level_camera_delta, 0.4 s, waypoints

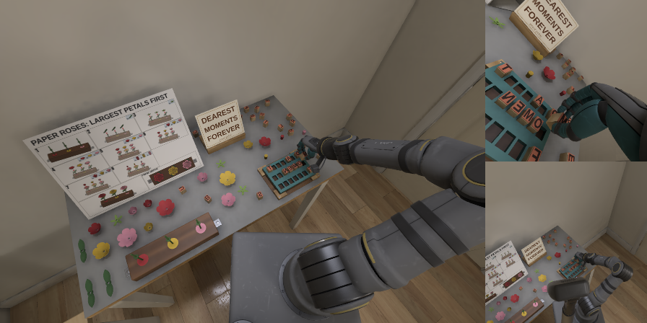R 218 653 451, 1 99 11, -44 -9 89, 15, tips 13 25 105, 20 54 105, 5 52 106. Base. Head 1 57. Camera 738, 0 84 54, 100 0 0

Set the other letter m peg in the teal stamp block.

R510509499506494503486t500514496i499495498m500491496 B500500500 E500499
